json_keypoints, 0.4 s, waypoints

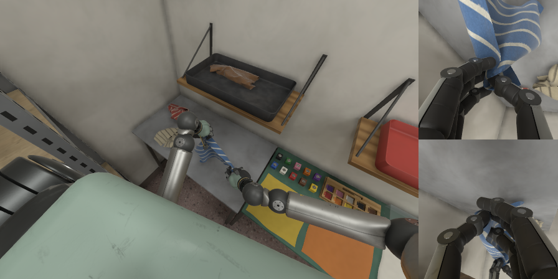R 446 40 127, 55 40 -73, -76 61 -23, 0, tips 0 -6 146, 23 -6 143, 0 9 149, -23 -5 144. L 545 225 221, 50 -7 -86, -51 78 -36, 0, tips 0 7 145, 23 1 145, 0 -10 148, -23 0 145. Base. Head 23 54. Camera 121 28 829, 53 23 -81, 39 -92 0
{"right": {"points": [380.2, -8.3, 214.8, 453.8, 34.1, 129.4, 438.7, 46.4, 124.8], "thumb": [0.0, -6.4, 145.5], "index": [23.0, -5.5, 143.4], "middle": [0.0, 9.0, 149.3], "ring": [-23.0, -4.8, 144.4]}, "left": {"points": [484.9, 233.3, 324.5, 539.5, 232.6, 217.2, 549.7, 217.0, 224.3], "thumb": [0.0, 7.5, 144.7], "index": [23.0, 0.6, 145.2], "middle": [0.0, -10.0, 148.4], "ring": [-23.0, -0.1, 144.7]}, "base": [0.0, 0.0, 0.000], "head": [0.397, 0.950]}

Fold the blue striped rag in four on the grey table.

{"right": {"points": [393.0, -9.8, 191.6, 465.5, 29.4, 103.9, 450.4, 41.7, 99.2], "thumb": [0.0, 7.7, 138.4], "index": [23.0, -5.2, 143.9], "middle": [0.0, -4.6, 144.0], "ring": [-23.0, -6.2, 143.7]}, "left": {"points": [517.8, 219.2, 286.2, 571.0, 221.2, 178.2, 581.9, 206.0, 185.2], "thumb": [0.0, -2.4, 140.1], "index": [23.0, 2.4, 143.8], "middle": [0.0, 1.1, 143.8], "ring": [-23.0, 0.5, 143.9]}, "base": [-0.1, 0.1, 0.000], "head": [0.395, 0.948]}
